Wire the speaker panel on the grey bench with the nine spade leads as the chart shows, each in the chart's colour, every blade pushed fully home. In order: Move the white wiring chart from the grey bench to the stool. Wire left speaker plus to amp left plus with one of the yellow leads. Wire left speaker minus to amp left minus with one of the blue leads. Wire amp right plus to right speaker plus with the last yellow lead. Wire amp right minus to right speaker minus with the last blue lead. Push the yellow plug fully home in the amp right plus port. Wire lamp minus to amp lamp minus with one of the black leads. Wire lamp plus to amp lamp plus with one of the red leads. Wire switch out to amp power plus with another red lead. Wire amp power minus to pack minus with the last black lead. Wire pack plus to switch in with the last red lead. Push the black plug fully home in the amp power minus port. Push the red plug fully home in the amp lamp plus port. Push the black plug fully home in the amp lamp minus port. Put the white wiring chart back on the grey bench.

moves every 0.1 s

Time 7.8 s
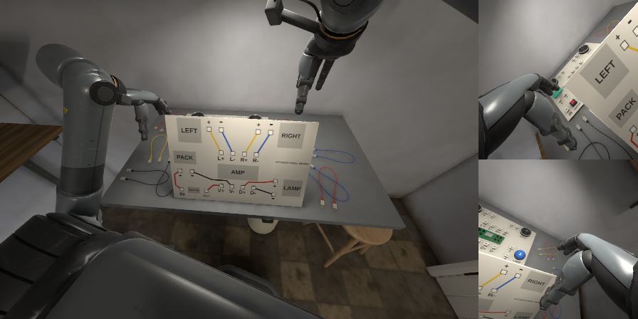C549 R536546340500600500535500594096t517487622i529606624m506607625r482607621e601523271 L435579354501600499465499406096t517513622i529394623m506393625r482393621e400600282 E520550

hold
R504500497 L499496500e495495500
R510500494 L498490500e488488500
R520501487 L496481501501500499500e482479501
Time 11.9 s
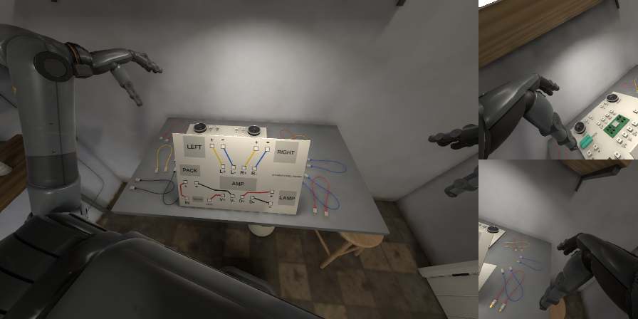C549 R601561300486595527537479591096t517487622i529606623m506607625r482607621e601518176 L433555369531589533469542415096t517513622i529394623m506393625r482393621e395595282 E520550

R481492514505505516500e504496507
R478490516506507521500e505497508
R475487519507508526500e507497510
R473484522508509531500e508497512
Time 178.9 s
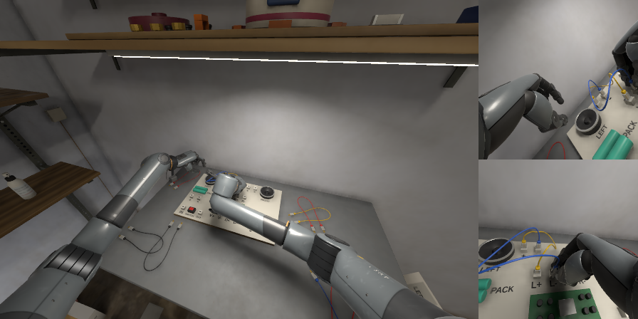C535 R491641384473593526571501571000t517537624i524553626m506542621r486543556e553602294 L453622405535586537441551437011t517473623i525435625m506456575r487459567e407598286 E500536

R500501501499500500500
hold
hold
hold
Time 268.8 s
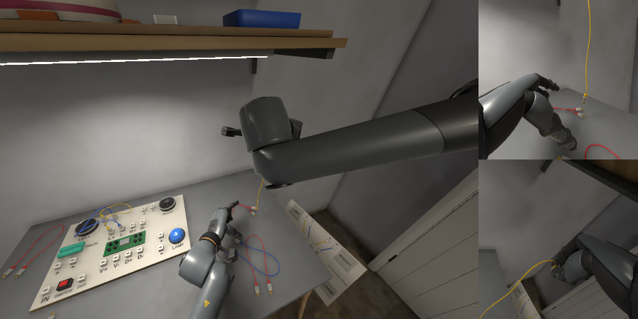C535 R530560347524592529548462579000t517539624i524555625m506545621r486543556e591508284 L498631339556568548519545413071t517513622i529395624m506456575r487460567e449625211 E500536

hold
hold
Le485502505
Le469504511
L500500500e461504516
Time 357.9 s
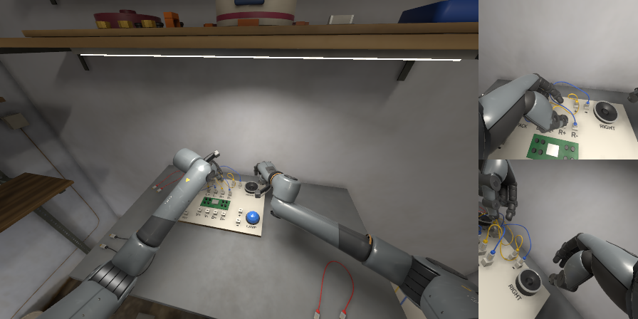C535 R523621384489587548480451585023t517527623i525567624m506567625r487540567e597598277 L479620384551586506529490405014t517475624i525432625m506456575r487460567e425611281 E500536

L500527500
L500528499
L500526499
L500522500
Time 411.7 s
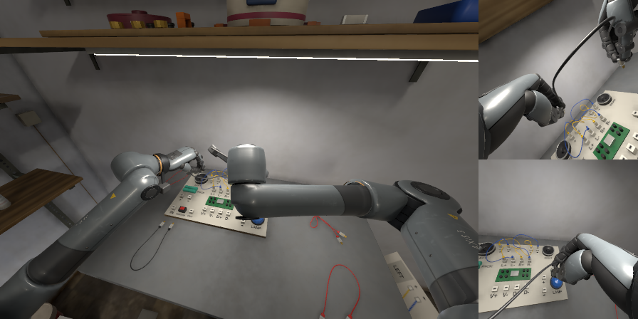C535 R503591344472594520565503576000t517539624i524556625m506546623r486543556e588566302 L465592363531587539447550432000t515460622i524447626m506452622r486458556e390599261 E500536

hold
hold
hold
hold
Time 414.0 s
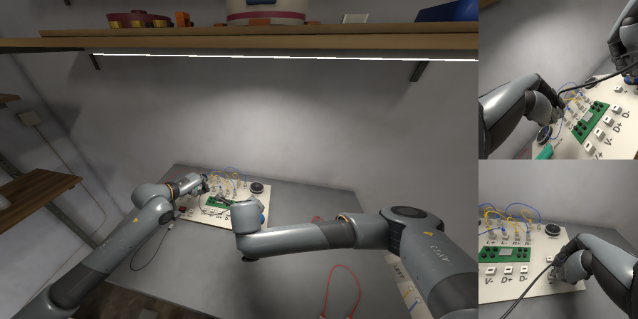C535 R504632344472594521566503575000t517539624i524556625m506545622r486543556e588580296 L466621364532587539446550432000t514460622i524446626m506452622r486458556e394608252 E500536

R500510499t502510496i499489495m500499499
R500505500i499489496
hold
Rt503512496
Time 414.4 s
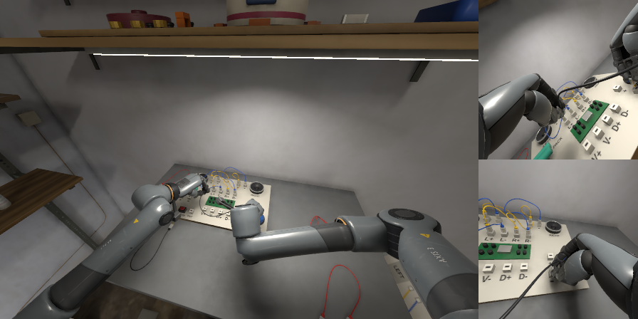C535 R504635344472594521566503575000t517539623i524556625m506546622r486543556e588582296 L466621364532587539446550432000t514460622i524446626m506452622r486458556e394608252 E500536

hold
hold
hold
hold
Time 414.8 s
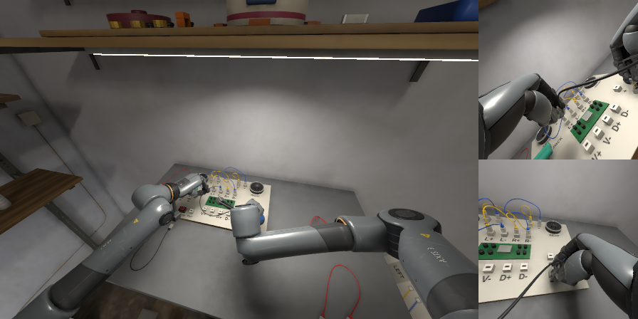C535 R504635344472594521566503575000t517539623i524556625m506546622r486543556e588582296 L466621364532587539446550432000t514460622i524446626m506452622r486458556e394608252 E500536

hold
hold
hold
hold
hold
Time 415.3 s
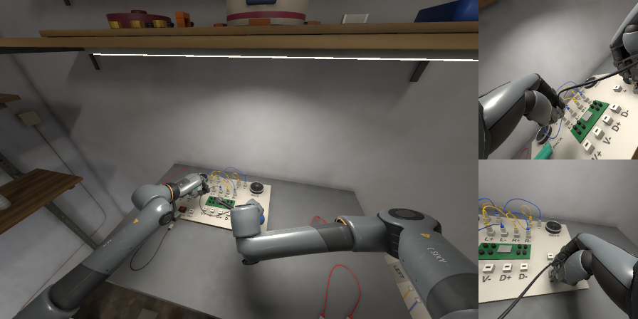C535 R504635344472594521566503575000t517539623i524556625m506546622r486543556e588582296 L466621364532587539446550432000t514460622i524446626m506452622r486458556e394608252 E500536

hold
hold
hold
hold
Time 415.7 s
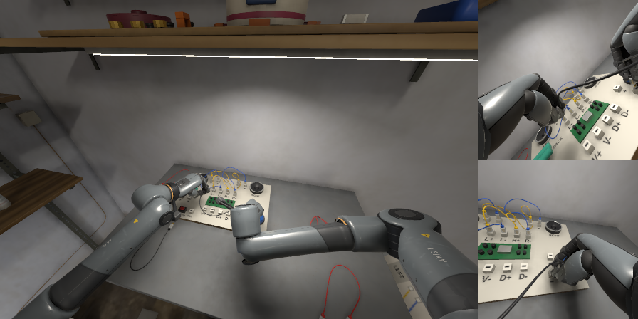C535 R504635344472594521566503575000t517539623i524556625m506546622r486543556e588582296 L466621364532587539446550432000t514460622i524446626m506452622r486458556e394608252 E500536

hold
hold
hold
hold
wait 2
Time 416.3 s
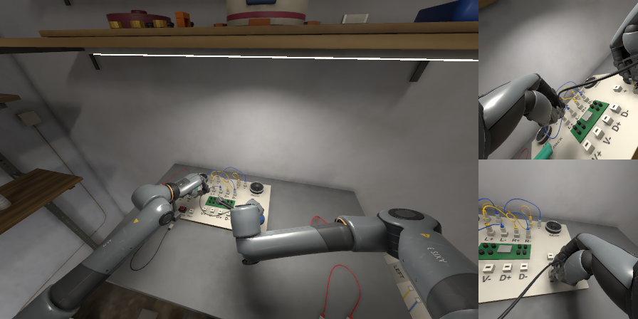C535 R504635344472594521566503575000t517539623i524556625m506546622r486543556e588582296 L466621364532587539446550432000t514460622i524446626m506452622r486458556e394608252 E500536

hold
hold
hold
hold
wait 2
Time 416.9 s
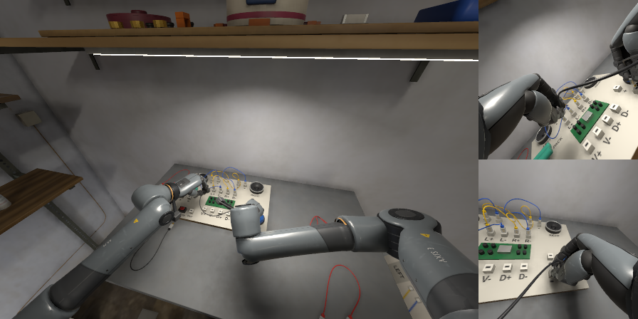C535 R504635344472594521566503575000t517539623i524556625m506546622r486543556e588582296 L466621364532587539446550432000t514460622i524446626m506453622r486458556e394608252 E500536

hold
hold
hold
hold
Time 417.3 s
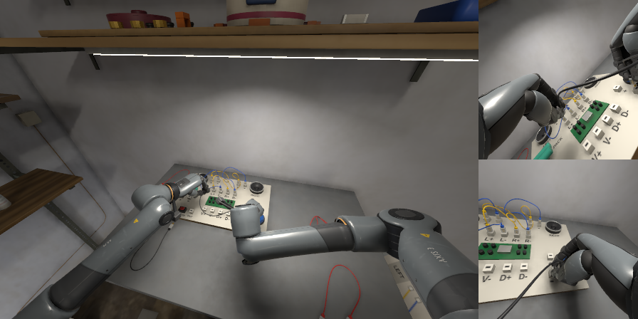C535 R504635344472594521566503575000t517539623i524556625m506546622r486543556e588582296 L466621364532587539446550432000t514460622i524446626m506453622r486458556e394608252 E500536

hold
hold
hold
hold
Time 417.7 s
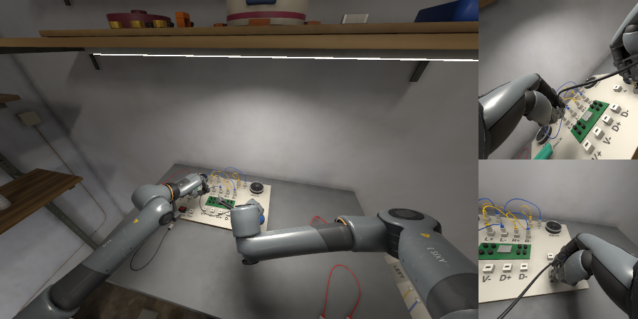C535 R504635344472594521566503575000t517539623i524556625m506546622r486543556e588582296 L466621364532587539446550432000t514460622i524446626m506453622r486458556e394608252 E500536

hold
Rt502511497i499490496
hold
R500501500499498499500
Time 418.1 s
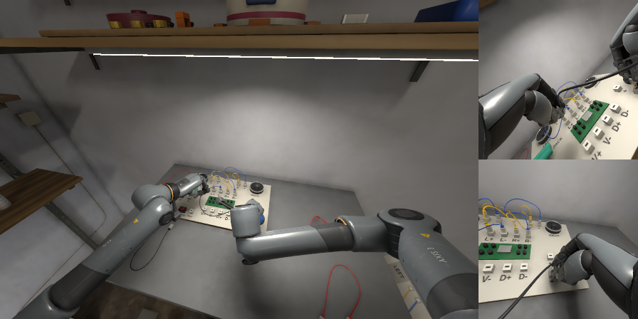C535 R504635344472594521566503575000t517539624i524556625m506546622r486543556e588582296 L466621364532587539446550432000t514460622i524446626m506453622r486458556e394608252 E500536

R501502501497495498500
R501503502496493497500
R501503503497493497500
R501503502498495497500
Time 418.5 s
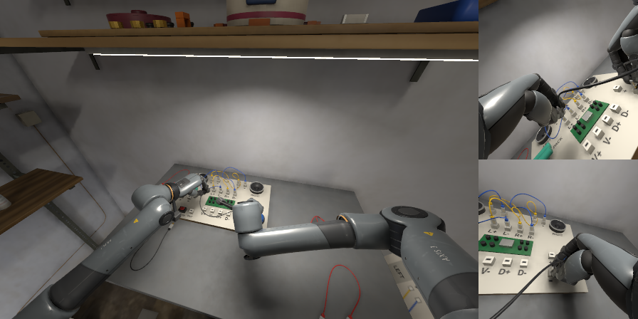C535 R504637345474596515559504580000t517539624i524556625m506546622r486543556e589580296 L466621364532587539446550432000t514460622i524446626m506453622r486458556e394608252 E500536

R501503501499497499500
R500502500499499500500
R501502500
R500502500
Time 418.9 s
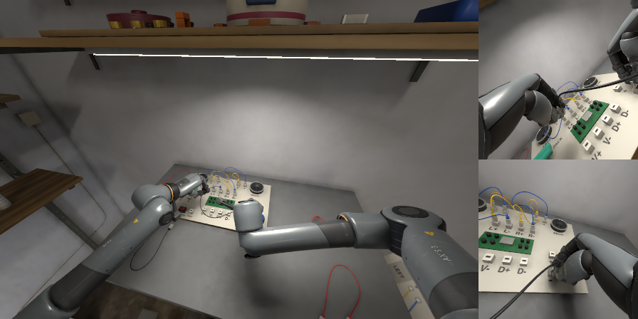C535 R504638345475596512557504582000t517539624i524556625m506546622r486543556e589580296 L466621364532587539446550432000t514460622i524446626m506452622r486458556e394608252 E500536

hold
Rt502514496i499489496m500498499
Rt503517494i499488495m500496498
Rt503519492i499486494m500495497
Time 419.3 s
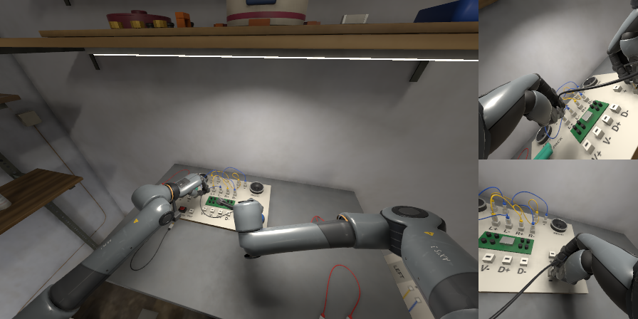C535 R504638345475596513557504582000t517539624i524556625m506546622r486543556e589580296 L466621364532586539446550432000t514460622i524446626m506452622r486458556e394608252 E500536

Rt504521491i499484493m500494496
Rt504524489i499483492m500493495
Rt504525489i499482492m500492496
Rm500493496
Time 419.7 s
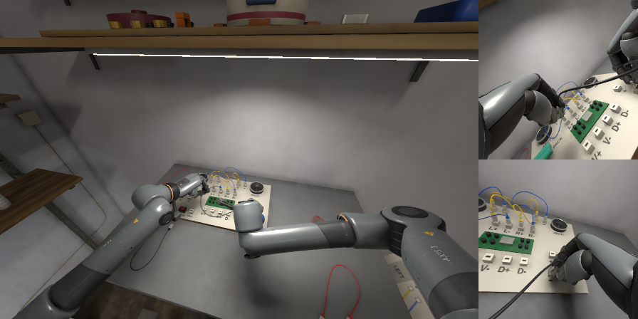C535 R504638345475596513557504582000t516540623i524556625m506544622r486543556e589580296 L466621364532587539446550432000t514460622i524446626m506452622r486458556e394608252 E500536

hold
Ri498481492
hold
R500502500
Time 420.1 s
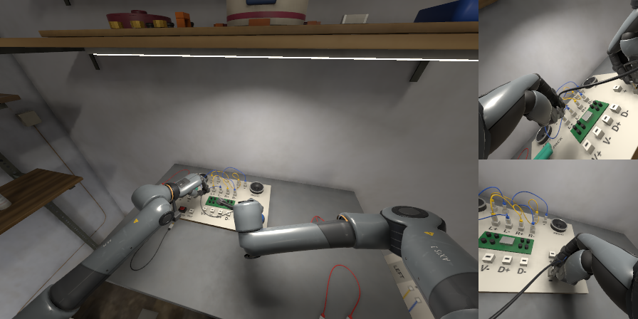C535 R504638345475596513557504582000t516540623i524556625m506544622r486543556e589580296 L466621364532586539446550432000t514460622i524446626m506452622r486458556e394608252 E500536

R500505500
R500507500
R500508500499500499500
R500509500
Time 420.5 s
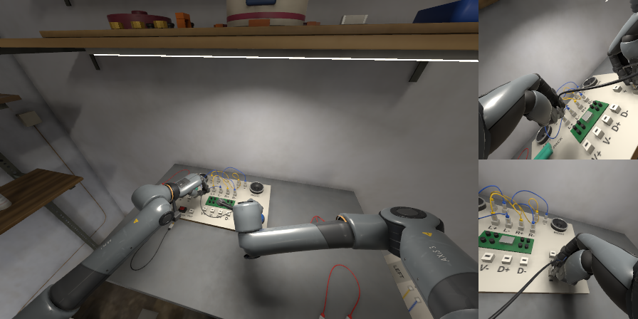C535 R504639346475596513557504582000t516540623i524556625m506544622r486543556e589580297 L466621364532586539446550432000t514460622i524446626m506452622r486458556e394608252 E500536

R501510500498500500500
R501511500
R500510500
R500512500498500499500
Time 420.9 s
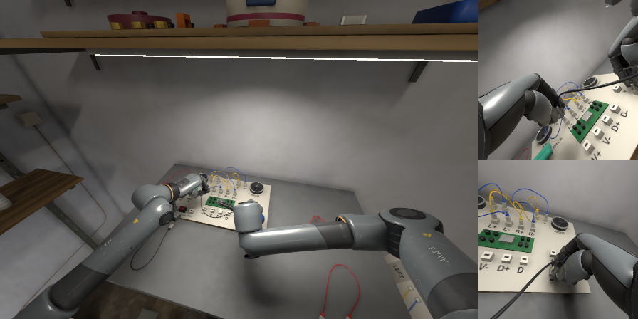C535 R504640346475596512557504582000t516540623i524556625m506544621r486543556e588581297 L466621364532586539446550432000t514460622i524446626m506452622r486458556e394608253 E500536

R500514500
R500501501500500500500t504528487i499484493
R500501500499500500500
hold
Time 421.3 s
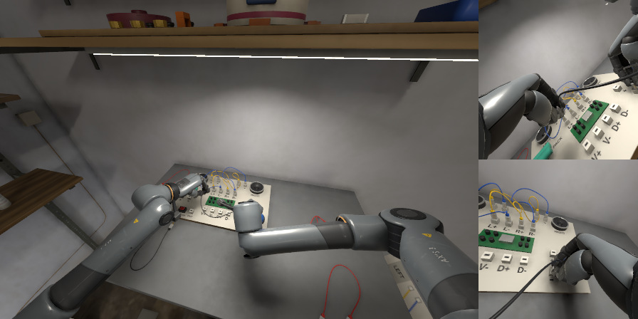C535 R504640346475596512557505582000t516540623i524556625m506544622r486543556e589581296 L466621364532587539446550432000t514460622i524446626m506452622r486458556e394608252 E500536

hold
hold
hold
R500500501
hold
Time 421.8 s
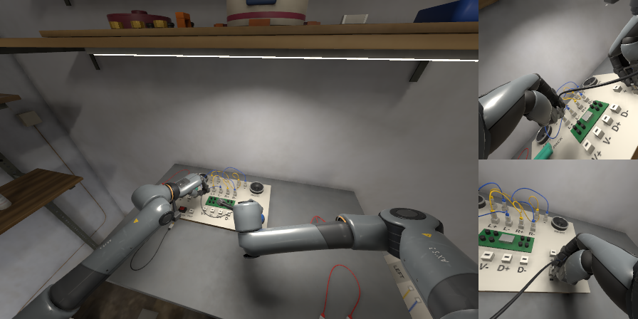C535 R504640346475596511557505582000t516541623i524556625m506544622r486543556e589581296 L466621364532586539446550432000t514460622i524446626m506452622r486458556e394608252 E500536

hold
hold
R500500500
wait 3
Rt504526488i499484493
R500501500t502513495i499492497m500497498
R500501500499500499500t500499500i500500501m500501500
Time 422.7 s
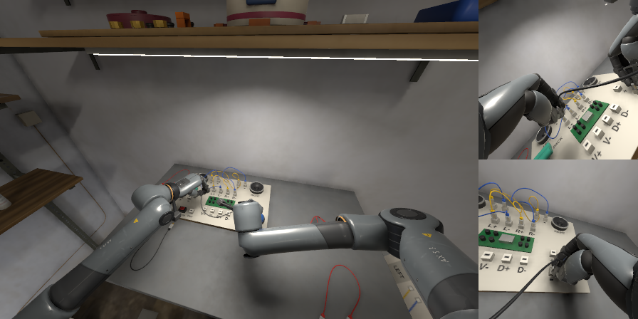C535 R504639345475596511557505582000t516541623i524557625m506544622r486543556e589581296 L466621364532587539446550432000t514460622i524446626m506452622r486458556e394608252 E500536

R501502500i500501500
R500502500t500499500i500501500m500501500
Rt499498500i500502499m500502500
Rt499497500i500503499m500504500
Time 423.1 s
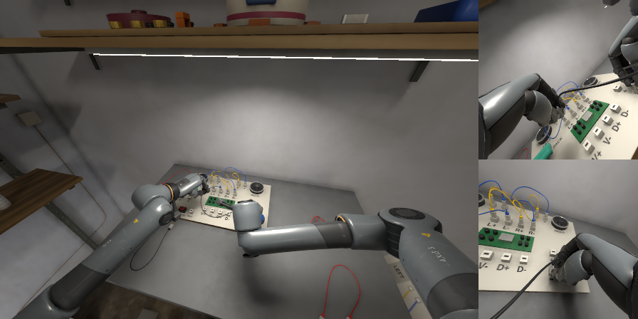C535 R504640345476597510557506582000t517538623i525559626m506546622r486543556e588581296 L466621364532587539446550432000t514460622i524446626m506452622r486458556e394608252 E500536

Rt499491500i501508499m500515502r500498504
Rt500490500i501509499m500516502r500499505
Ri500505500m500514502r500499505
Ri500501500r500499506
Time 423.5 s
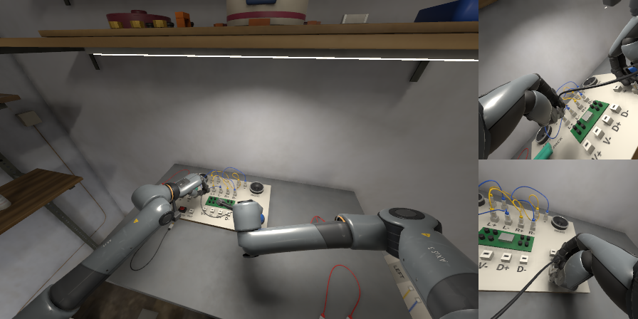C535 R504640345476597510557506582020t517529623i525567624m506562624r487542561e588581296 L466621364532587539446550432000t514460622i524446626m506452622r486458556e394608252 E500536

Rm500504501
Rr500499504
R501498499
R502495499 L501498500499499500500
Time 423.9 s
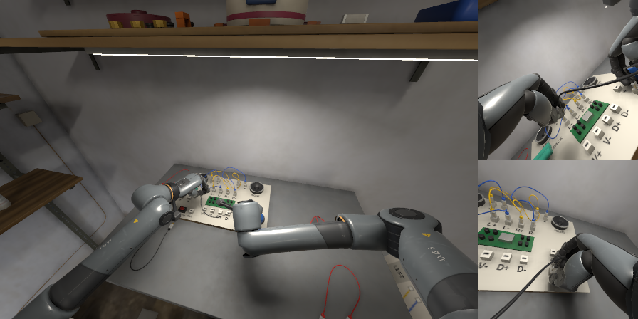C535 R504640345476597510557506582023t517528623i525567624m506566625r487540566e588581296 L466621364532587539446550432000t514460622i524446626m506452622r486458556e394608252 E500536

R504490497 L503493499497497499500
R506484496 L506487498495494497500
R510477494 L510482496492490496500
R513468492501499500500e516483496 L514477494488486495500
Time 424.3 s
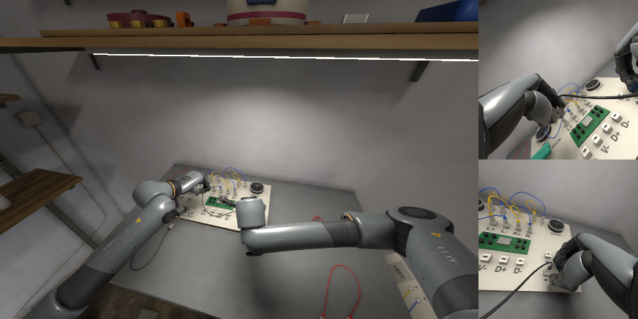C535 R507633343476596510557506582023t517527623i525567624m506566625r487540566e592579295 L468616363531588535454546424000t514460622i524446626m506452622r486458556e398611253 E500536

R516460493502496498500e520477495 L516478494486482494500
R517454495504494496500e521474494 L517484493485481493500
R516454500507490495500e520473492 L519491493484481493500
R515458505509486493500e519472490 L520496493484481493500
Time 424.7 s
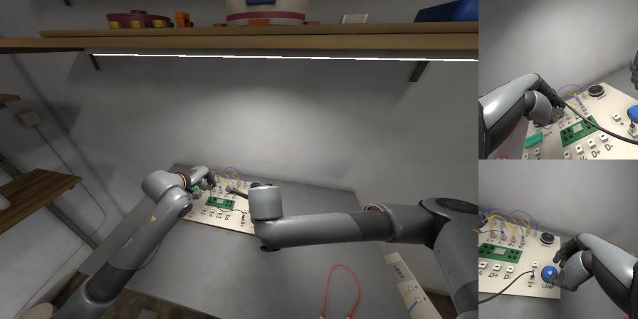C535 R514614342479597515550497587023t517527623i525567624m506566625r487540566e600568292 L475609359532592523481530407000t514460622i524446626m506452622r486458556e410617260 E500536

R515467509511484491500 L520502493484481493500
R516478511512482491500 L519509492485481493500
R517490512513481491500 L517518493485482494500
R518498512514481490500 L515528494486483494500
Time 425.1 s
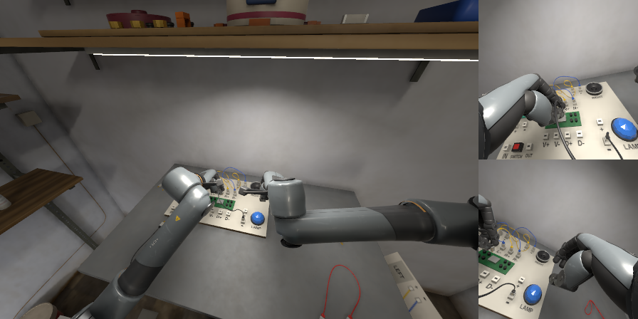C535 R521604347487595528524476594023t517527623i525567624m506566625r487540566e609559285 L483613356537592512511508401000t514460622i524446626m506452622r486458556e423620264 E500536

R517509512514481491500 L512535495488486495500
R515519511513482491500 L508540496491489496500
R513527508511485492500 L504537498494493498500
R511533507509487494500e507508486 L502531499497497499500e500504490
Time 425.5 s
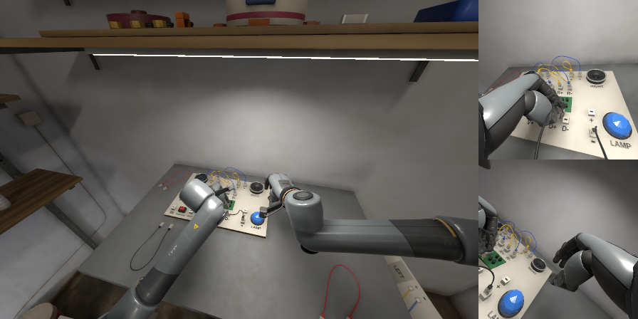C535 R528610352491590542494457590023t517527623i525567624m506566625r487540566e616560275 L487629354541591505528493404000t514460622i524446626m506452622r486458556e429624260 E500536

R508531504506490496500 L501521500499499499500e497502493
R505523502504494498500 L500513500
R502514501502497499500 L500506500
hold
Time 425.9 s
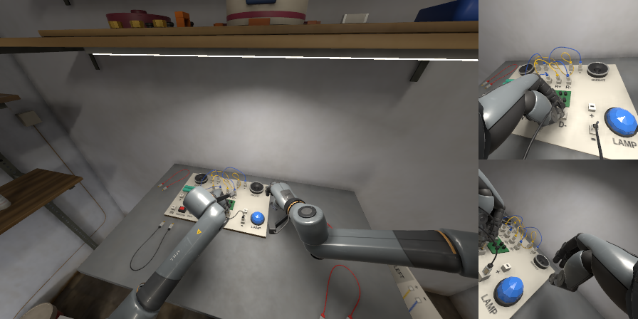C535 R531620353491588547483452586023t517527623i525567624m506566625r487540566e617563272 L487635354542591505529491405000t514460622i524446626m506452622r486458556e428624257 E500536

hold
hold
hold
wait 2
L500500499500498501500
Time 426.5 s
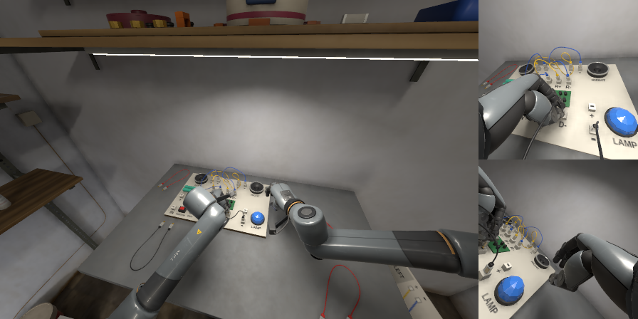C535 R531621353491588547483452586023t517527623i525567624m506566625r487540566e617563272 L487635354541591505529492405000t514460622i524446626m506452622r486458556e428624257 E500536

L500500500501496502500
L500500500501495502500
L500500500500495502500
L500502500500497502500
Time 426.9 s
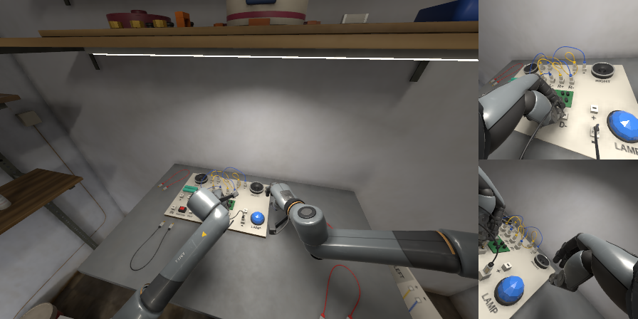C535 R531621353491588547483452586023t517527623i525567624m506566625r487540566e617563272 L487635354538592508536493407000t514460622i524446626m506452622r486458556e430625257 E500536

L501503500500499501500
L500503500
hold
L500502500
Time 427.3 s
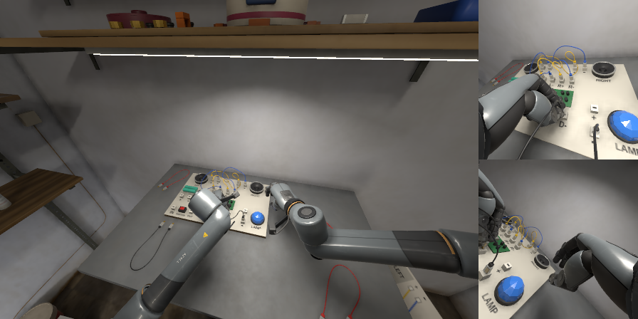C535 R531621353491588547483452586023t517527623i525567624m506566625r487540566e617563272 L487636354538592509536494407000t514460622i524446626m506452622r486458556e430625258 E500536

hold
hold
hold
hold
L500500500
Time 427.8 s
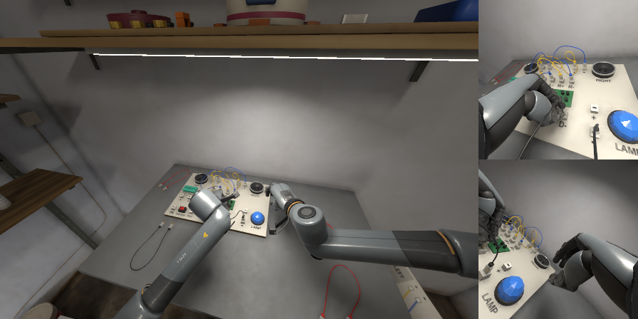C535 R531621353491588547483452586023t517527623i525567624m506566625r487540566e617563272 L487636354538592509536494407000t514460622i524446626m506452622r486458556e430625257 E500536

L500499500
L500498500
hold
L500498500
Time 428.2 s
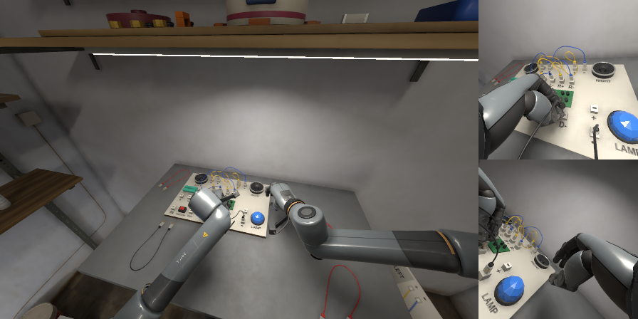C535 R531621353491588547483452586023t517527623i525567624m506566625r487540566e617563272 L487635354538592508536494407000t514460622i524446626m506452622r486458556e430625257 E500536

hold
L500501500
L500502499
L500503499
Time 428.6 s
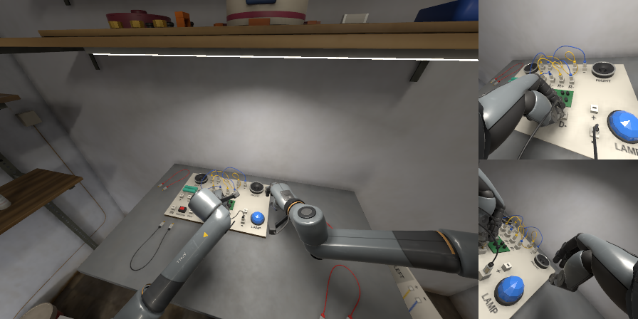C535 R531621353491588547483452586023t517527623i525567624m506566625r487540566e617563272 L487636354538592508536494407000t514460622i524446626m506452622r486458556e430625257 E500536

hold
hold
hold
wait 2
L500501500
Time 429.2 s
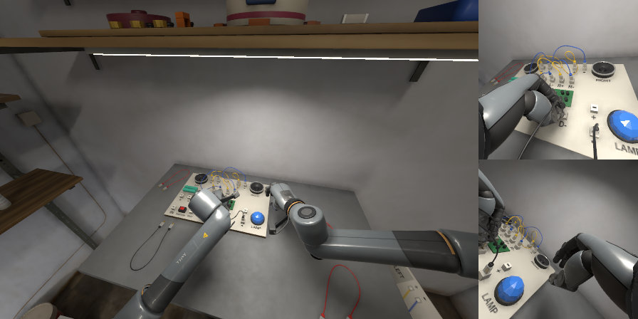C535 R531621353491588547483452586023t517527623i525567624m506566625r487540566e617563272 L487636354538592509536494407000t514460622i524446626m506452622r486458556e430625257 E500536

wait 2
L500500500
L500499500
L500498500
L500498501499500499500
hold
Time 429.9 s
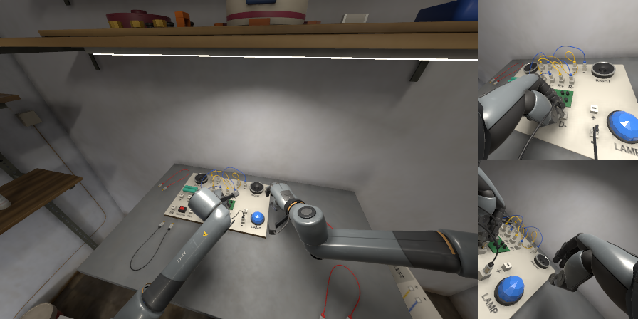C535 R531621353491588547483452586023t517527623i525567624m506566625r487540566e617563272 L488635354539592508536492407000t514460622i524446626m506452622r486458556e430625258 E500536

L500499500499500499500
L500501500
L500502500
hold
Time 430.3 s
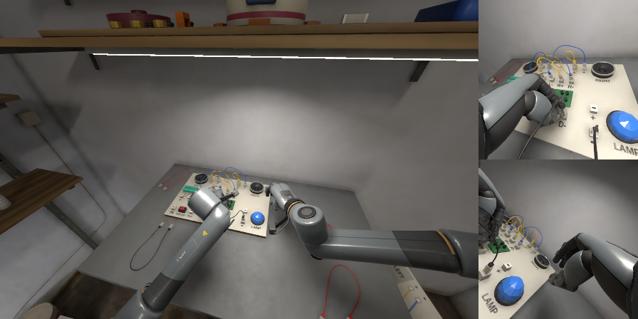C535 R531621353491588547483452586023t517527623i525567624m506566625r487540566e617563272 L488636354539592507536492407000t514460622i524446626m506452622r486458556e431625258 E500536

L500502500
hold
hold
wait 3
L500502500
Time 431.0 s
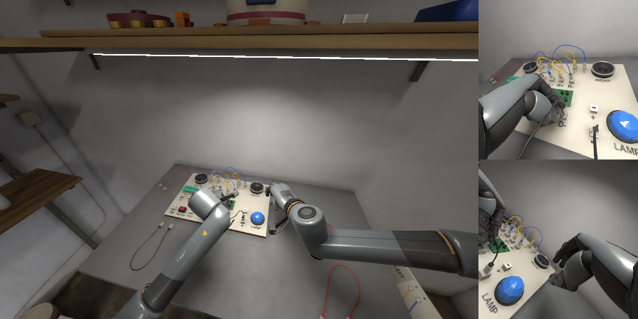C535 R531621353491588547483452586023t517527623i525567624m506566625r487540566e617563272 L488636354539592507536492407000t514460622i524446626m506452622r486458556e431625258 E500536

L500504500
L500506500
L500507500
L500509500
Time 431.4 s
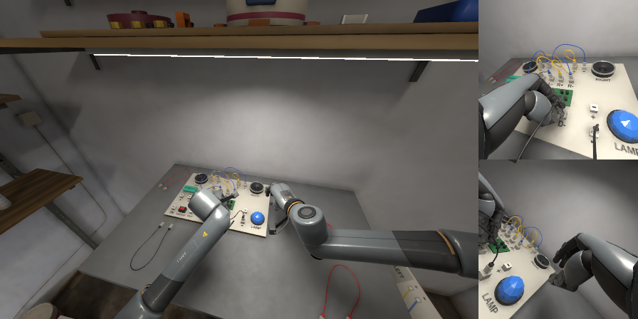C535 R531621353491588547483452586023t517527623i525567624m506566625r487540566e617563273 L488637355539592508536492407000t514460622i524446626m506452622r486458556e430625257 E500536

L500510500
L500510500
L500510500
L500512500
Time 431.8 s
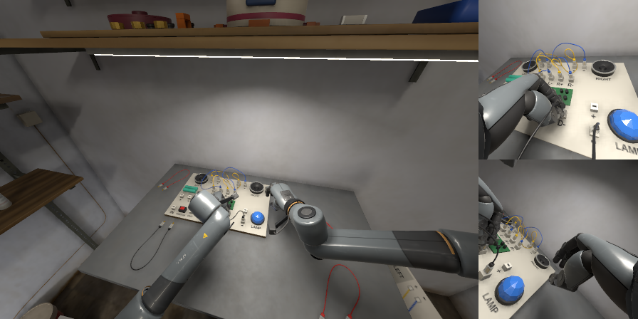C535 R531621353491588548483452586023t517527623i525567624m506566625r487540566e617563273 L488638355540591508536493407000t515459622i524447626m506452622r486458556e430625257 E500536

L500514500
L500501502500500500500
L500501501498500501500
hold
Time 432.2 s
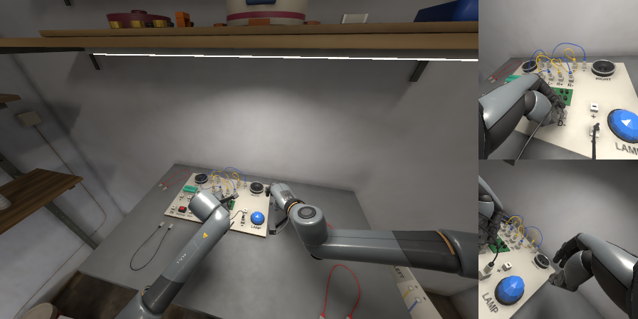C535 R531621353491588547483452586023t517527623i525567624m506566625r487540566e617563272 L488638354539592507536492407000t514460622i524446626m506452622r486458556e430625257 E500536

hold
hold
hold
L500500501
hold
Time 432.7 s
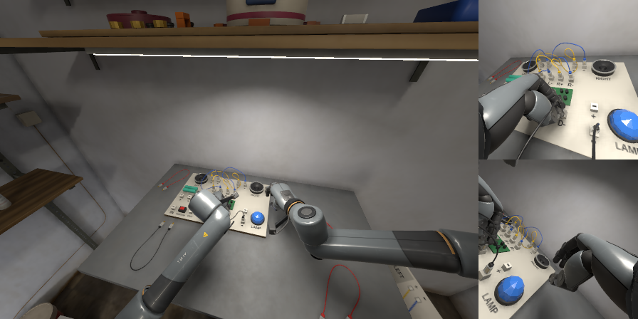C535 R531621353491588547483452586023t517527623i525567624m506566625r487540566e617563273 L488638354539592507536492407000t514460622i524446626m506452622r486458556e431625257 E500536

hold
hold
L500500500
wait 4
R499494498 L500501500t505477490i498518493m500506497
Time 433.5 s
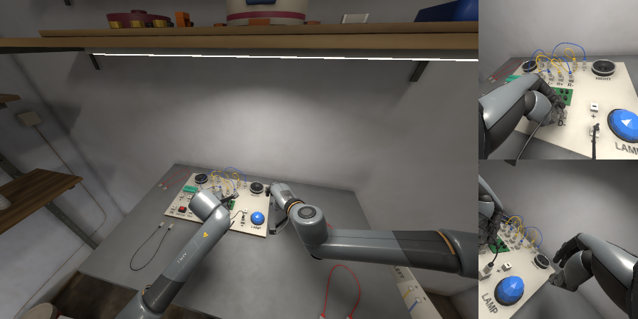C535 R531621353491588547483452586023t517527623i525567624m506566625r487540566e617563272 L488638354539592507536492407000t514460622i524446626m506452622r486458556e431625257 E500536

R499487496 L499501500t504489496i499507497m500497500r500501504
R501477494 L498498499t503506500i501493500m500486502r500503507
R504471494499501500500 L497494499t503512501i501488499m500484502r500501506
R512469496497501501500 L494486498500499500500t502514501i501487498m500486502r500500506
